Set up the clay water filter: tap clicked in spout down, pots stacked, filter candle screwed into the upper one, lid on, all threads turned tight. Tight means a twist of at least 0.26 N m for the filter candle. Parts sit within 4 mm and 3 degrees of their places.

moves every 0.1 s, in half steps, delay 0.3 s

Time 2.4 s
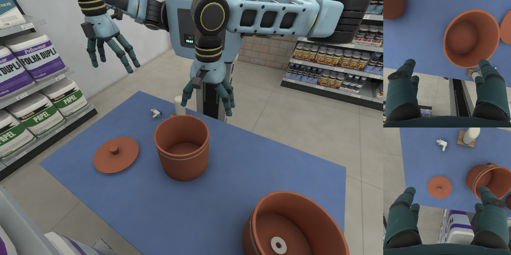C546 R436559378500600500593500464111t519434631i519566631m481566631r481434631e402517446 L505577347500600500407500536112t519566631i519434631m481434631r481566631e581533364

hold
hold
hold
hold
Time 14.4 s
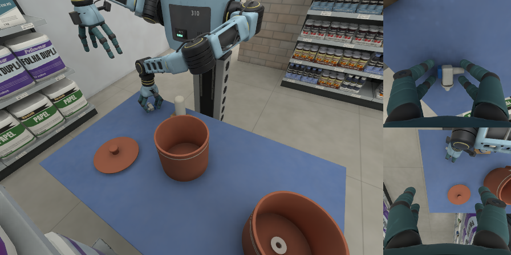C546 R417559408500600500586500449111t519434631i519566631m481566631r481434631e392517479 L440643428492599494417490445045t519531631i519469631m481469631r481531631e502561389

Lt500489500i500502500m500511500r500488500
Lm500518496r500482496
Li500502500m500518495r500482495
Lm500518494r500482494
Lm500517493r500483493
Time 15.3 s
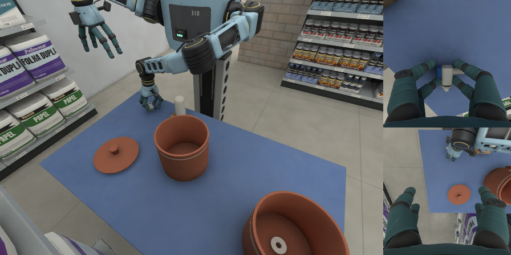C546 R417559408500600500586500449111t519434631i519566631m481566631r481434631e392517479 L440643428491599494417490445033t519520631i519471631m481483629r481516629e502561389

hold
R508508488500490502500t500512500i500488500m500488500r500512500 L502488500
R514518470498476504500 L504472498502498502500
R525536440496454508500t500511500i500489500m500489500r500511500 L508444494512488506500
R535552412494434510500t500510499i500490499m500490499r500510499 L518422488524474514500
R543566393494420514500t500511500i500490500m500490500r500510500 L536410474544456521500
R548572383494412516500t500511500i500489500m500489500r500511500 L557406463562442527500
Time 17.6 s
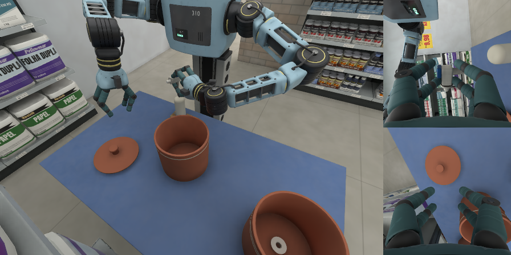C546 R433588361484598487576521562043t519470631i519530631m481530631r481470631e416531440 L482587400442510581502599490032t519520631i519471631m481484629r481516629e585568379

hold
hold
R500498504
R500498506 L498500506
hold
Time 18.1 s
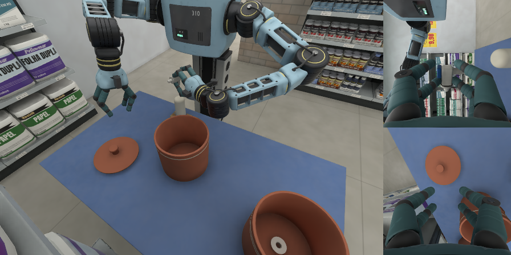C546 R433588361484598487576521562044t519470631i519530631m481530631r481470631e416531440 L483586399443505582502600495032t519520631i519471631m481484629r481516629e585568380

hold
R498498504
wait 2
B502503504
B506512517
B512525536
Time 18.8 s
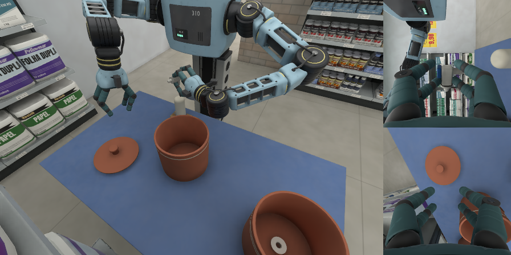C546 R433588362484598487576521562044t519470631i519530631m481530631r481470631e415531441 L483586399443505582502600495032t519520631i519471631m481484629r481516629e585568380

B517536551
B520541556
B518537551
B513526537
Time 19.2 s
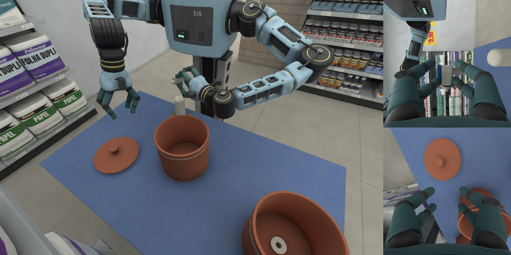C546 R440588355485598486573521565044t519470631i519530631m481530631r481470631e420531432 L488586395439506579503600495032t519520631i519471631m481484629r481516629e593568379

B506512517
hold
hold
hold
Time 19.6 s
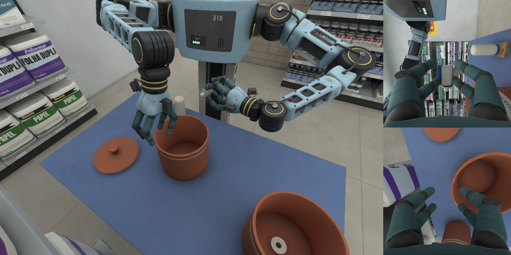C546 R472588330486598485563521575044t519470631i519530631m481530631r481470631e438531406 L513587377428504569503600497032t519520631i519471631m481484629r481516629e616568378

hold
hold
hold
hold
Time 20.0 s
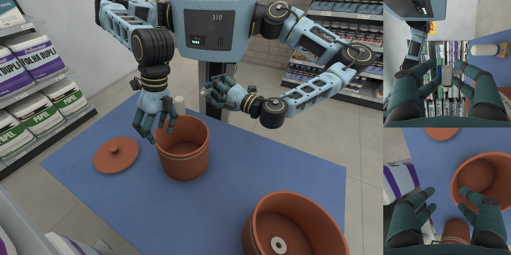C546 R470588332487598484563521575044t519470631i519530631m481530631r481470631e438531405 L512586379428506569504600496032t519520631i519471631m481484629r481516629e617568378

hold
hold
hold
R502518500 L502518504
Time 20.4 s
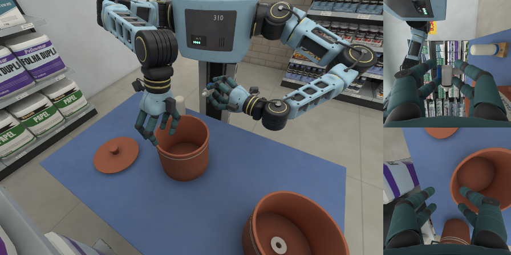C546 R471588331486598484562521575044t519470631i519530631m481530631r481470631e438531405 L513586378428505569503600496032t519520631i519471631m481484629r481516629e617568378

R502538500 L504540508
R504554500 L508582512
R504556500500498500500 L512616514
R502538500 L514644516
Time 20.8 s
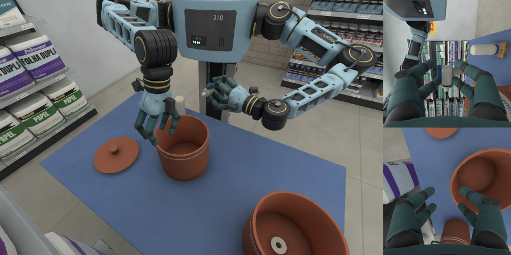C546 R471588331486598484562521575044t519470631i519530631m481530631r481470631e439531405 L513587378428505569503600496032t519520631i519471631m481484629r481516629e617568378

R500520502 L514656514
L506654508
L498644498
L488612488
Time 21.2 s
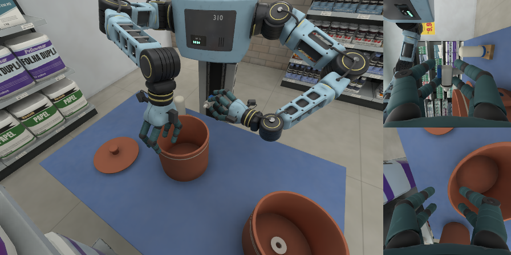C546 R472597330486598484562521576044t519470631i519530631m481530631r481470631e439535404 L515604379428505569503600496032t519520631i519471631m481484629r481516629e615574380

L484578484
R500498502 L486542488
L492518494
hold
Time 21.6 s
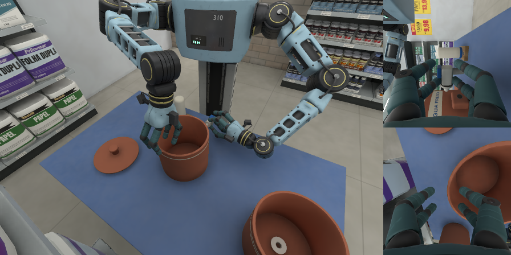C546 R472598330486598484562521576044t519470631i519530631m481530631r481470631e439535404 L515626380428504569502600497032t519520631i519471631m481484629r481516629e607585380

L500498502500498498500
hold
L498498502
hold
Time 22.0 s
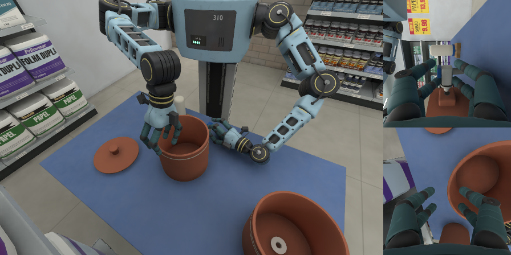C546 R472598330486598484562521576044t519470631i519530631m481530631r481470631e439535404 L514634377428505569503600496032t519520631i519471631m481484629r481516629e603588379

R498508502t500505500i500494500m500494500r500505500
R496522502498500498500
R494548502t500505500r500505500 L500498502
R492576504t500505500i500494500m500494500r500505500
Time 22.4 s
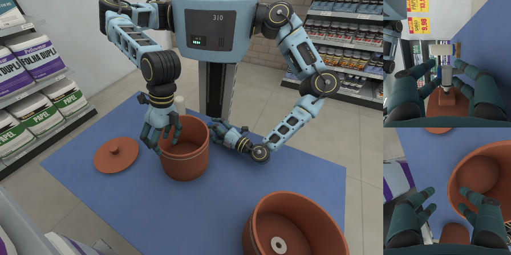C546 R472598330486598484562521576043t519470631i519530631m481530631r481470631e439535404 L513633377427505569504600497032t519520631i519471631m481484629r481516629e603588379

R494592504t500505500i500494500m500494500r500505500
R496592504t500505500i500494500m500494500r500505500
R498574502t500505500i500494500m500494500r500505500
R500548502t500505500i500494500m500494500r500505500
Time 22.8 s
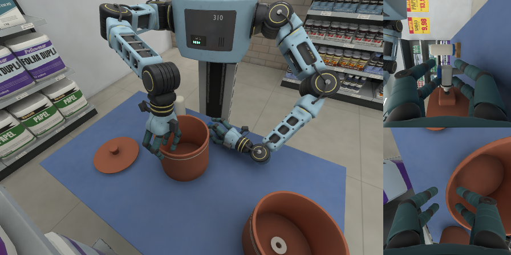C546 R471607330487598484562521576030t519477631i519523631m481523631r481476631e438538403 L514633377427505569504600496032t519520631i519471631m481484629r481516629e603588379

R500524502t500505500i500494500m500494500r500505500
R500508504t500505500i500494500m500494500r500505500
Rt500505500i500494500m500494500r500505500
R498500504t500505500i500494500m500494500r500505500
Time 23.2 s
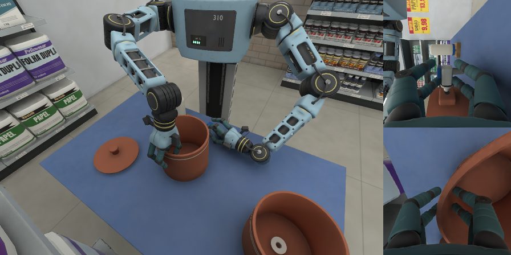C546 R471619330487598484562521576017t519483631i519516631m481516631r481482631e439545402 L514633377427505569504600496032t519520631i519471631m481484629r481516629e603588379

Rt500505500i500499500m500500499r500505500
Rt500505500i500500499r500505500
Rt500501500r500505500
R498500502r500505500
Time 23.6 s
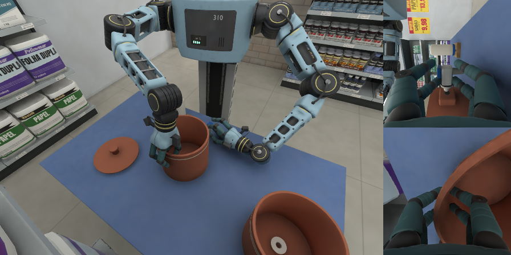C546 R472619330487598484562521576006t519489631i519511632m481511632r481488631e439546402 L514633377427505569504600496032t519520631i519471631m481484629r481516629e603588379

Rt500506498i500490497m500491497r500508497
Rt500518490i500473485m500474486r500525484
Rt500528482i500460470m500461472r500538469
Rt500530478i500457464m500458466r500541463
Rt500529479i500458465m500459467r500540464
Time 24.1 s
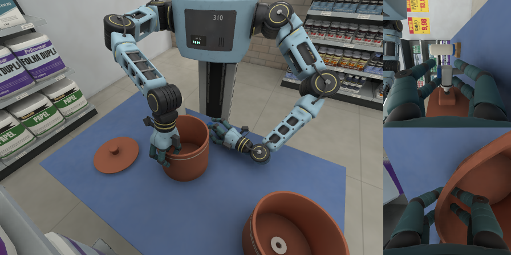C546 R471619330487598484562521576004t519491631i519512631m481513631r481492632e439546402 L514633377427505569504600496032t519520631i519471631m481484629r481516629e603588379

Rt500529480
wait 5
L496500502500502498500
L492500500500504494500
L488498496498504492500
L484498492498504492500
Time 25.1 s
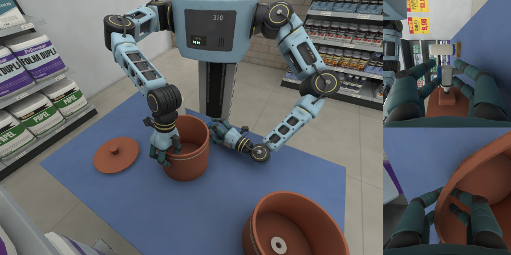C546 R471620330488598484562520576000t519494630i519510630m481510630r481494631e439546402 L514633377427505569504600497032t519520631i519471631m481484629r481516629e603588379

L484498488498504494500
R500496504 L484498486500502496500
L486498488
L490498490
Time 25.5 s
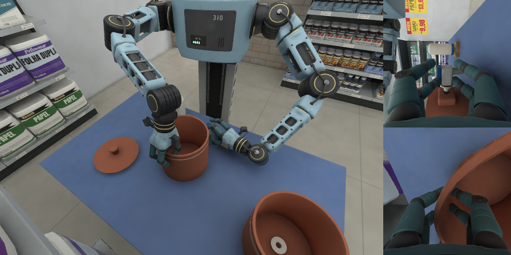C546 R471620330488598484562520576000t519494630i519510630m481510630r481494631e439546402 L512634376429508570508600496032t519520631i519471631m481484629r481516629e602587378

hold
hold
hold
hold
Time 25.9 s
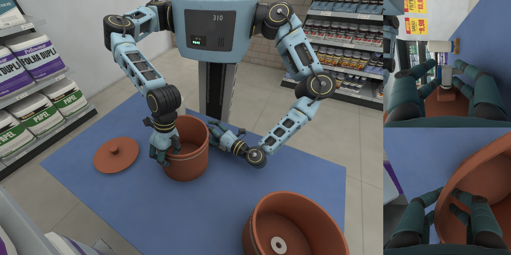C546 R471620330488598484562520576000t519494630i519510630m481510630r481494631e439546402 L510634374430509571509600496032t519520631i519471631m481484629r481516629e598588376

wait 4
R502496506 L498498500500500502500
L494498496502500502500
R504496510 L490498492
R506496510 L488498488
R508496512 L486498488
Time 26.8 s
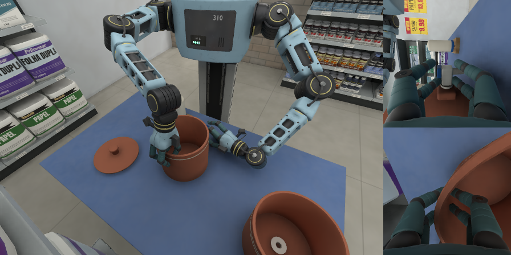C546 R471620330488598484562520576000t519494630i519510630m481510630r481494631e439546402 L509634373430509571509600496032t519520631i519471631m481484629r481516629e598588376

Rt499529480i500459466m500461469 L486498486
R508498512500500500500
Rt500530479m500461468
hold
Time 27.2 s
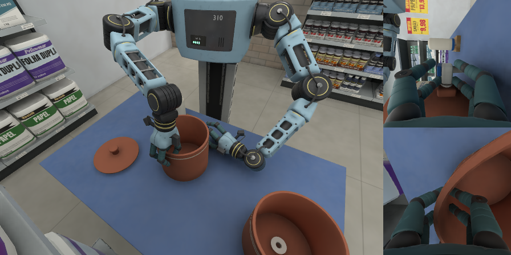C546 R471619331487598483562521576000t519493630i519509630m481509630r481493631e438545403 L508634372430507571508600497032t519520631i519471631m481484629r481516629e596589376

hold
R512500512 L494498494
R514500514
R516500516 L492498492
R516500518
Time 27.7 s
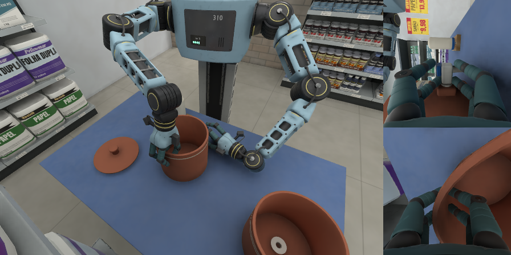C546 R471619331487598483562521575000t519492631i519507630m481507629r481492631e438545403 L507634371430507571508600497032t519520631i519471631m481483629r481516629e594589375

hold
L492496490
hold
hold
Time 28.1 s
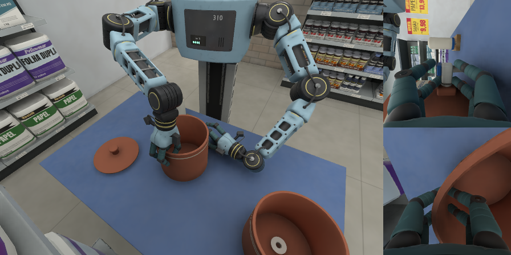C546 R471619331486598483562522575000t519491631i519506630m481506629r481491631e438545403 L507634371431507572508600497032t519520631i519471631m481483629r481516629e594589375

hold
hold
R512502512 L496496496
R510502508 L500496502
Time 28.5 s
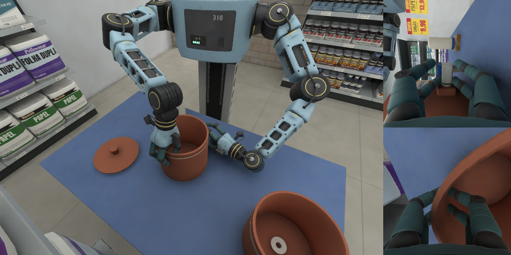C546 R471619331486598483562522575000t519490631i519506629m481506629r481490631e438545403 L507634371431507572507600497032t519520631i519471631m481483629r481516629e594589375

R506502504 L504496506
R504500502 L506498508500498500500
R502498502 L506498508
hold
hold
